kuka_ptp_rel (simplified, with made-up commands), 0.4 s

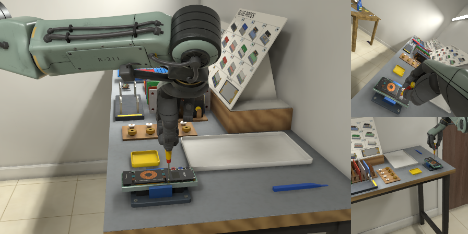R joints 39 31 64 42 -104 -94, 571 -228 136, 0 9 -100, 45 89 8, 1, tips 22 45 148, 32 66 151, 8 63 149, -14 50 69. Torso joints 824. Base. Camera 245 -787 425, 49 80 -35, 85 -52 0

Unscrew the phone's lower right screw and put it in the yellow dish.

PTP_REL {A1 -3.59, A2 11.97, A3 -22.05, A4 -7.50, A5 -5.58, A6 -24.88}
GRIP(0.0)
